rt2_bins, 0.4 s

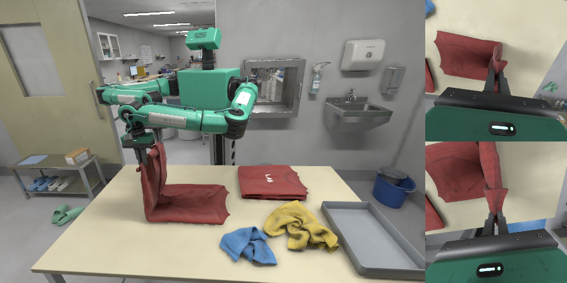R 465 -66 288, 0 1 -100, 41 -91 -1, 8. L 653 18 290, -1 0 -100, 40 -92 -1, 9. Base. Camera 1106 593 679, -79 -44 -42, -47 88 -4

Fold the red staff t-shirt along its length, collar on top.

0 136 107 128 128 128 126 238 136 106 128 128 127 126 237 119 145 130
